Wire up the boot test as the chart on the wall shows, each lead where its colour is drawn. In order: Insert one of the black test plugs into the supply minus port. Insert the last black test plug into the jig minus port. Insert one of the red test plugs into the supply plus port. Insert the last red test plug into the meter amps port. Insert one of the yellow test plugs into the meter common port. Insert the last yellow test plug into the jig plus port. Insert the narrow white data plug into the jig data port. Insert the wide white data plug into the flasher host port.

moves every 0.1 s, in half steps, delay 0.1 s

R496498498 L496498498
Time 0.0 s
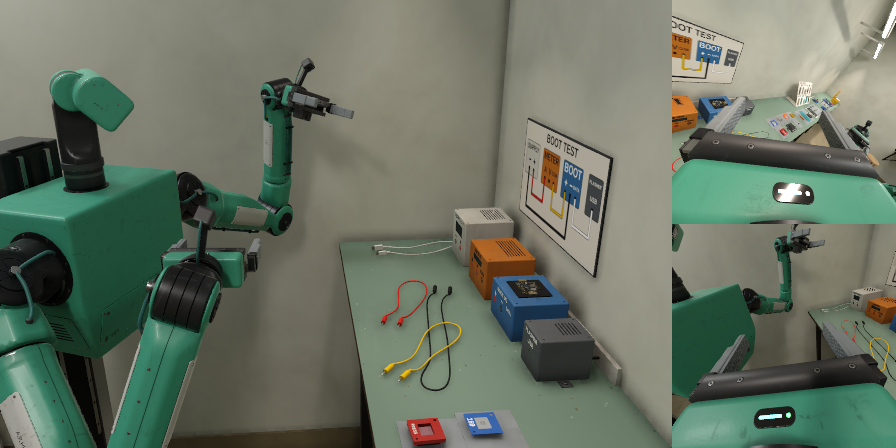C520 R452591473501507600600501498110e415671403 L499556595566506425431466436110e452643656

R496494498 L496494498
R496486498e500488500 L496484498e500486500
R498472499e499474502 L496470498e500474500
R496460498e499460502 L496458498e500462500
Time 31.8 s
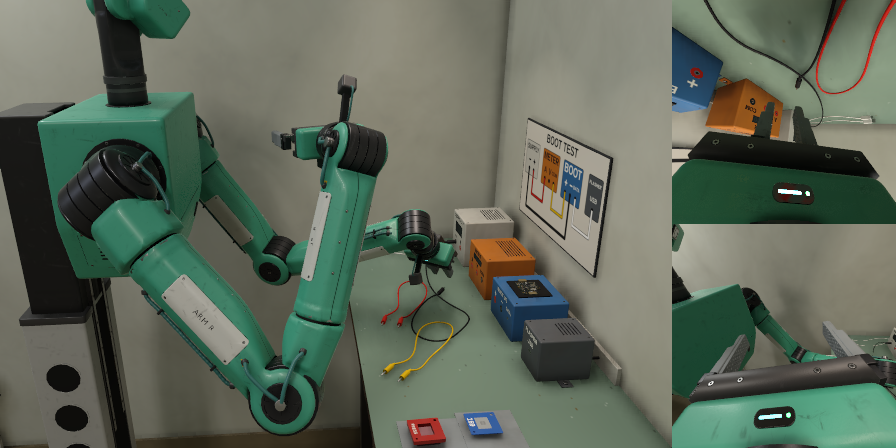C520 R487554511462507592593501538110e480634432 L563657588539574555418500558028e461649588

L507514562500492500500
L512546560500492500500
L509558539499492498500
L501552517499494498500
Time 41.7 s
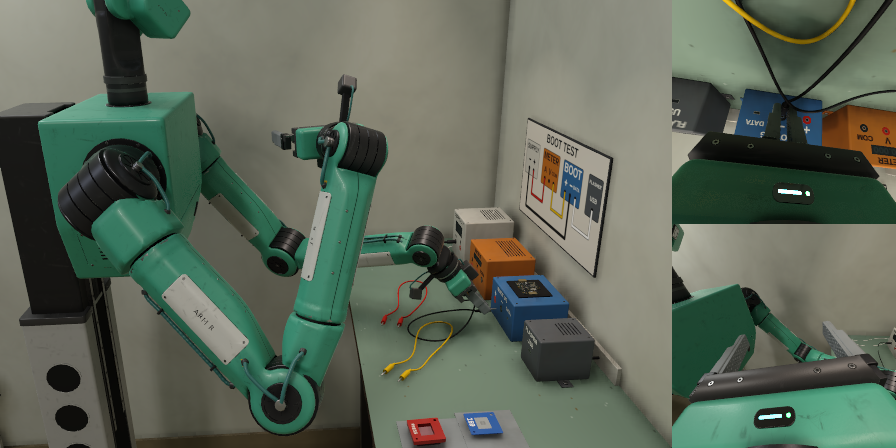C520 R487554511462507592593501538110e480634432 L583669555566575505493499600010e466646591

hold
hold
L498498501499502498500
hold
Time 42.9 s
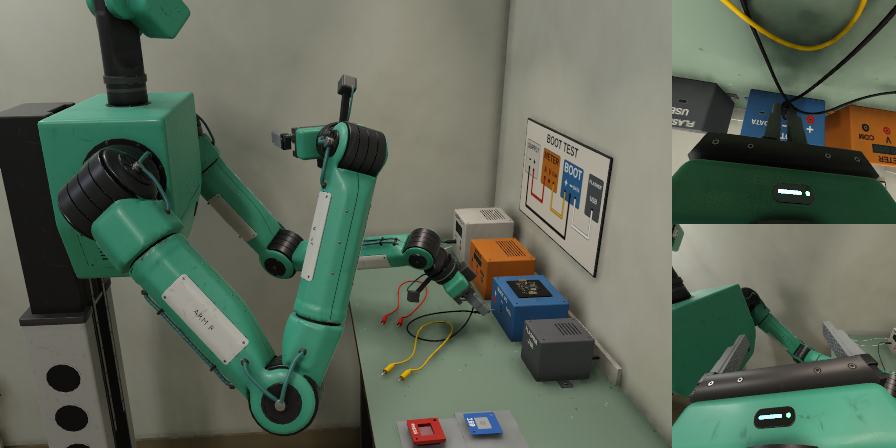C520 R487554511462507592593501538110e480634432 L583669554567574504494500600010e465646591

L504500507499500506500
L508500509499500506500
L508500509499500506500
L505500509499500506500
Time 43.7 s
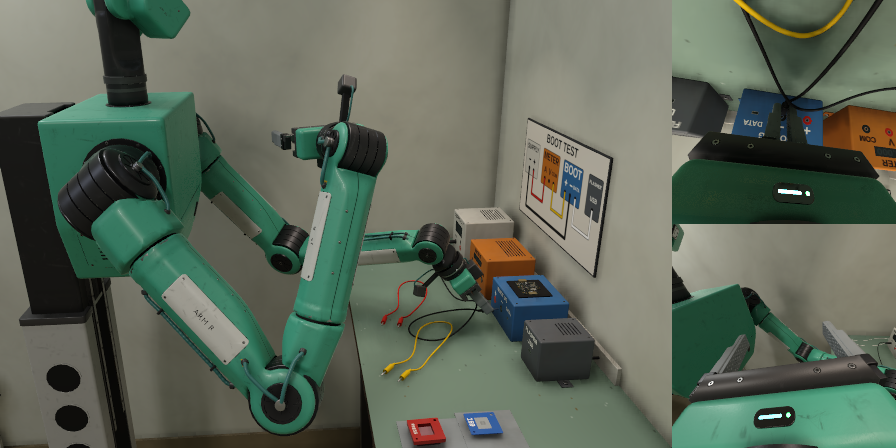C520 R487554511462507592593501538110e480634432 L587669556562578504494500600010e469643590

L510498502
L510498502
L513498503
L513500503
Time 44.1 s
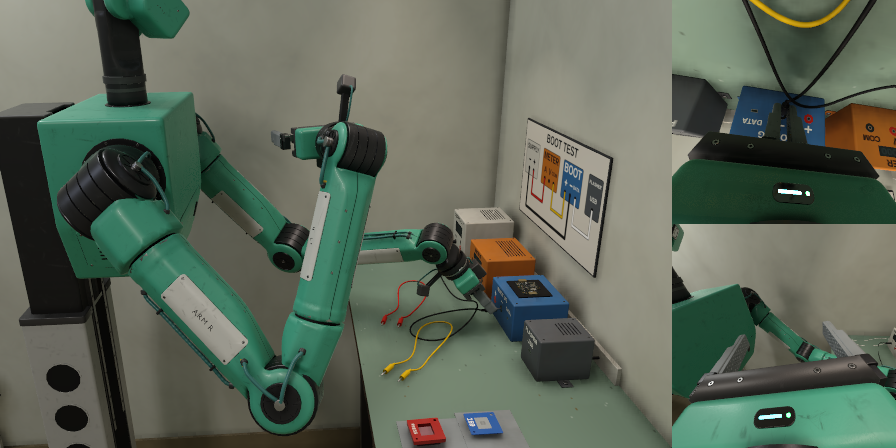C520 R486554511462507592593501538110e480634432 L589669556562579504494500600010e471641590

L513500503
L514500504
L518500503502498499500
L521500504
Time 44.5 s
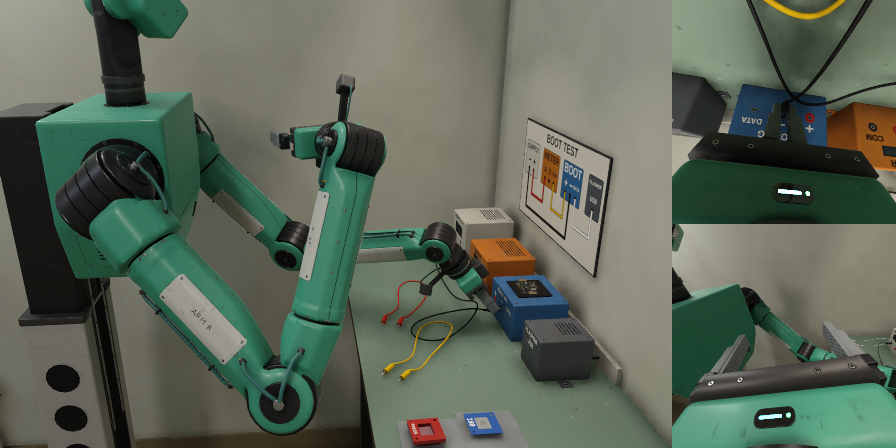C520 R486554511462507592593501538110e480634432 L590669556561579504493500600010e472640589

L524500504500500497500
L522502505
L525502505
L529502504
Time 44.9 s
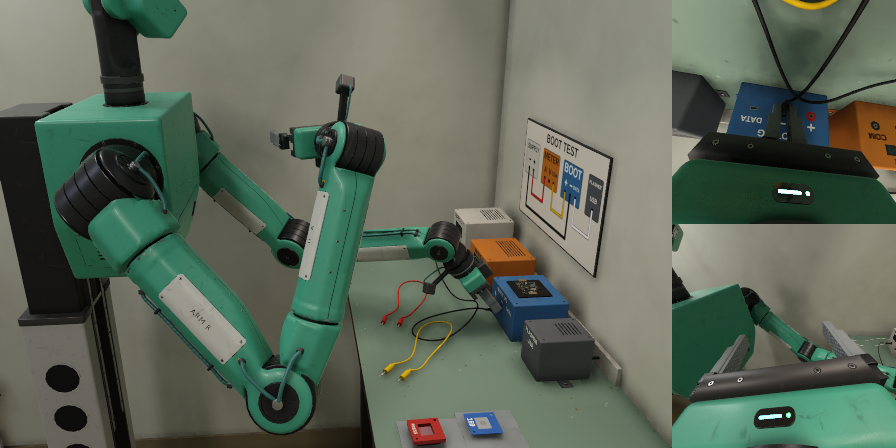C520 R486553511462507592593501538110e480634432 L591669556559580504493500600010e474638588

L503502503500500497500
hold
hold
hold
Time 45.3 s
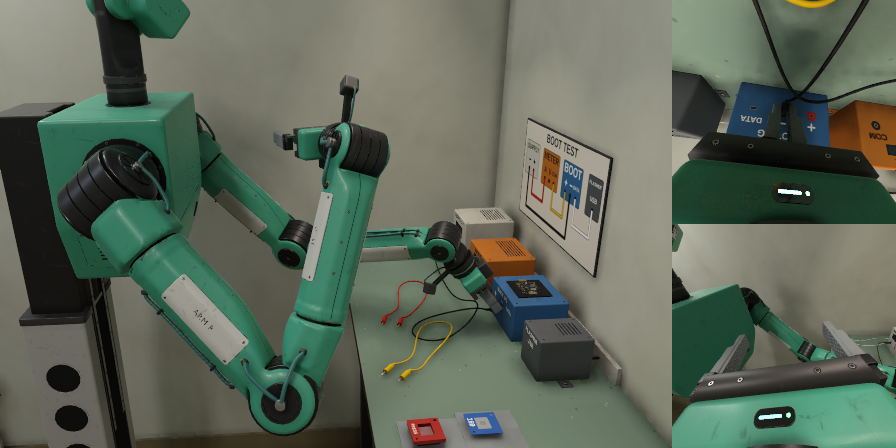C520 R487554511462507592593501538110e480634432 L591669556560580504493500600010e474639588

hold
hold
L500502503499500496500
L497502503
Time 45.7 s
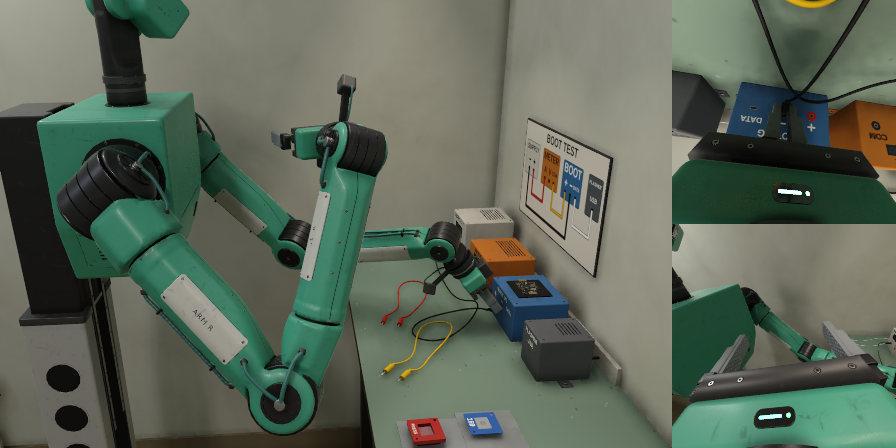C520 R487554511462507592593501538110e480634432 L591669556561579504493500600010e473639588

L495500504500500497500
hold
hold
L495502504502500499518
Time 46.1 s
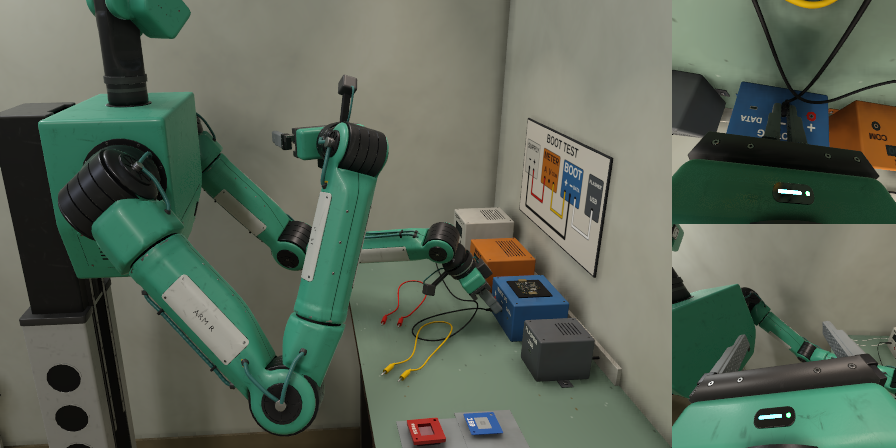C520 R487554511462507592593501538110e480634432 L591669556561579504493500600010e473640589

hold
hold
L497496500
hold
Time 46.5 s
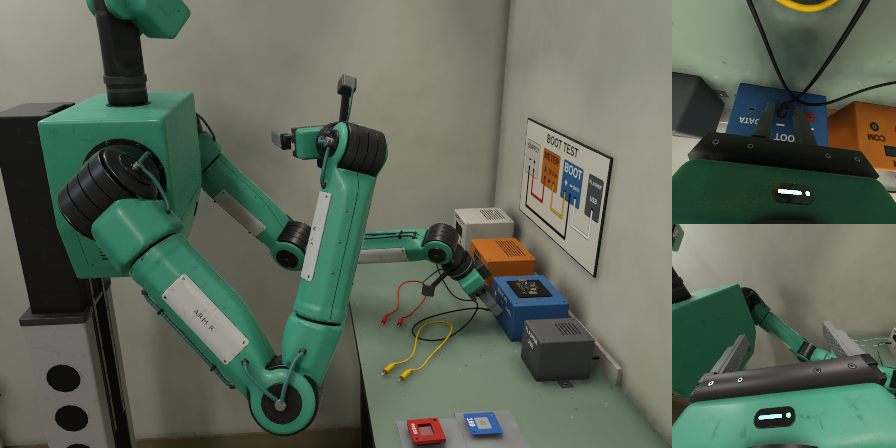C520 R487554511462507592593501538110e480634432 L591670557561579505493499600028e472640589

L497498500
L496496501
L483478501
L472460500499502498500
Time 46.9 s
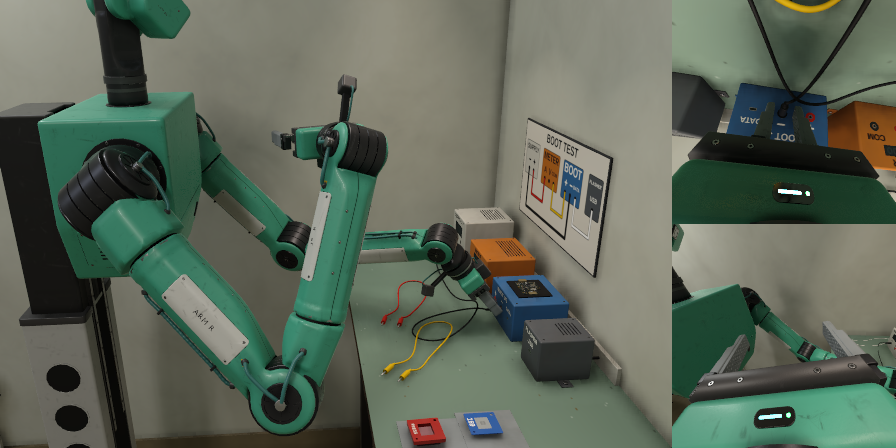C520 R487554511462507592593501538110e480634432 L590668557562579505493499600028e472640589

L467460501499516498500
L467470498500530500500
L466480499500536500500
L463484499500538500500
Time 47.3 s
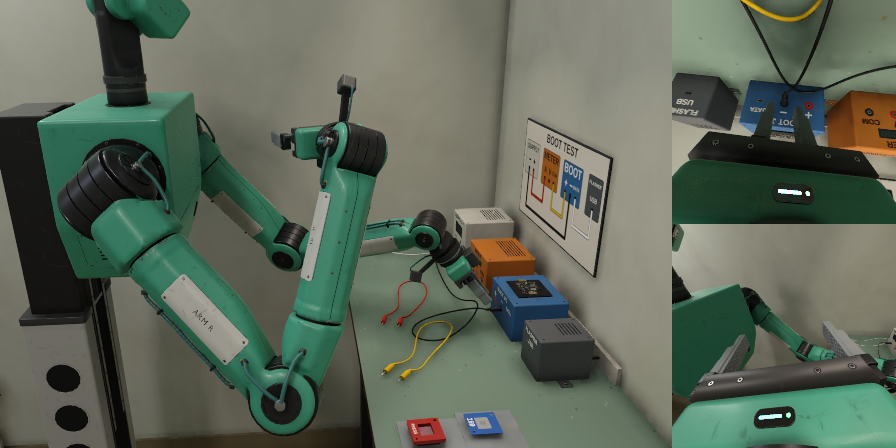C520 R487554511462507592593501538110e480634432 L583661556562578493511500599028e468643596

L463486502502538499500
L463488502502538499500
L460492502500538500500
L460492502500538500500
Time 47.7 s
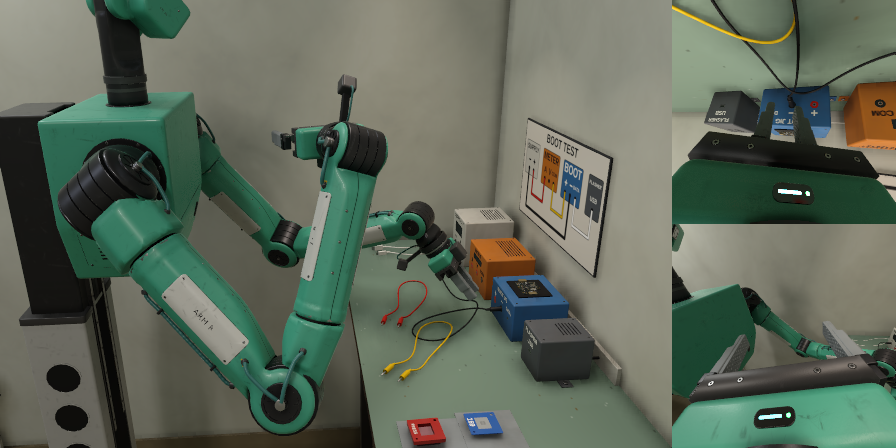C520 R487554511462507592593501538110e480634432 L575659556558578477538499592028e464644606

L460494502500538500500
L460496502500538500500
L458500503500538500500
L458500503500538500500
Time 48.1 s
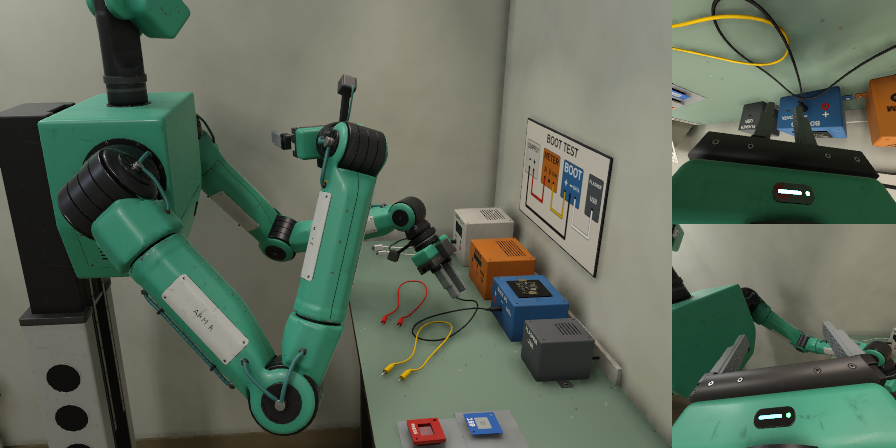C520 R487554511462507592593501538110e480634432 L567658556550578462562499578028e461644615

L457500504500538500500
L458498506500536500500
L457500504500538500500
L457500504500538500500
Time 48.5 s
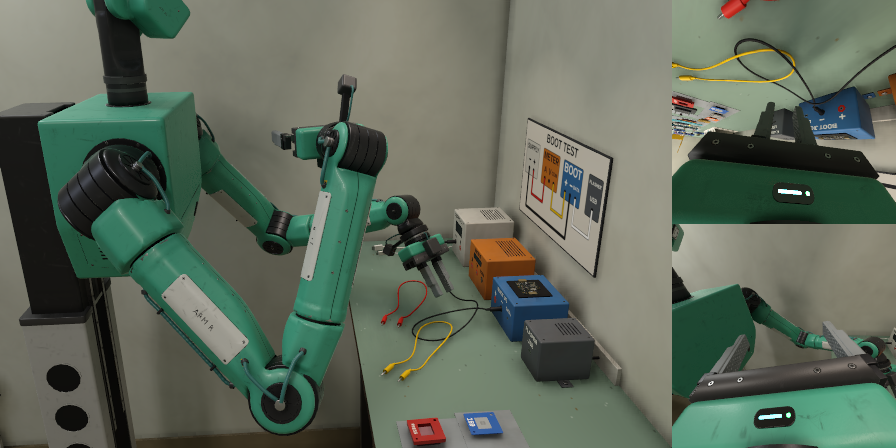C520 R487554511462507592593501538110e480634432 L558659557537578450581499559028e459643623

L457500504500538500500
L455500505500538500500
L455502505498538501500
L458504506498538501500
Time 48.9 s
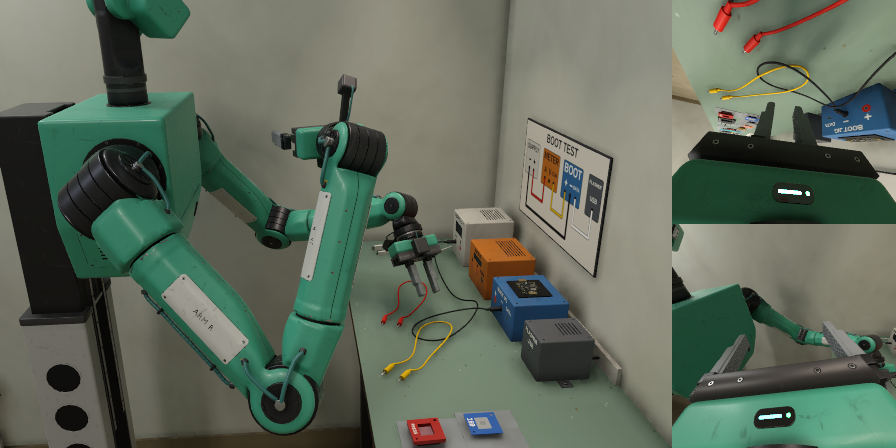C520 R487554511462507592593501538110e480634432 L549659558522578441594499534028e457641628

L458506506500538500500
L457508504500538500500
L458514506500536500500
L461518506500538500500
